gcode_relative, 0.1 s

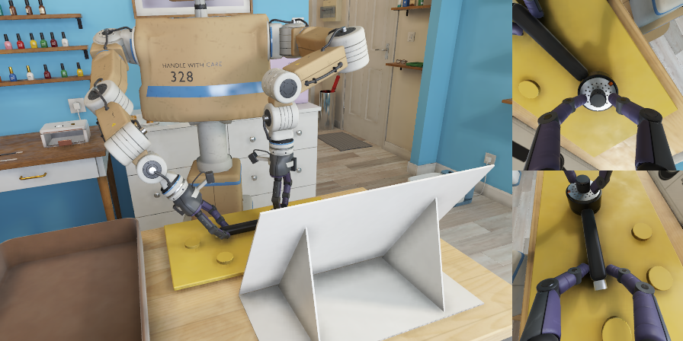R 438 61 30, -7 64 -76, 99 11 0, 25, tips 0 -21 146, 0 20 147. L 390 210 63, 0 0 -100, -92 38 0, 32, tips 0 24 146, 0 -24 147. Base. Camera 1210 140 501, -92 1 -38, 2 100 -4

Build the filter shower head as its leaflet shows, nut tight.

T1 G91 G1 X0.0 Y0.0 Z0.0 A0.0 B0.0 C0.0 S24.4
T2 G91 G1 X0.0 Y0.0 Z0.0 A-0.1 B0.1 C0.5 S31.3
